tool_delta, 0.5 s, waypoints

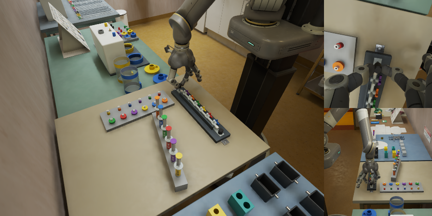R 65 536 703, -1 100 1, 81 0 59, 11, tips 0 -18 175, 30 99 175, 0 16 177, -30 99 175. Base. Camera 599, -3 70 71, 100 4 0

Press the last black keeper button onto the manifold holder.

R500498504494499500490t500525487i500500500m500461478r500500500 B500500500
